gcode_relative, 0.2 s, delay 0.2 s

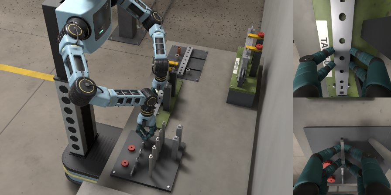R 435 -306 46, 0 -14 -99, 100 0 0, 0, tips 19 -7 130, 19 8 131, -19 5 130, -19 -5 129. L 415 0 14, 0 -1 -100, 100 0 0, 29, tips 19 22 130, 19 -23 130, -19 -23 130, -19 22 130. Base. Camera 779 -1359 1319, -23 70 -68, 95 31 0

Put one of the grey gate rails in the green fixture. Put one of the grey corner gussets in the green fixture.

T1 G91 G1 X0.0 Y0.0 Z0.0 A0.0 B0.0 C0.0 S0.1
T2 G91 G1 X0.0 Y0.0 Z0.0 A0.0 B0.0 C0.0 S39.0
T2 M100 (thumb) 0.0 4.6 0.4
T2 M100 (index) 0.0 -5.6 0.3
T2 M100 (middle) 0.0 -4.8 0.1
T2 M100 (ring) 0.0 6.0 0.3
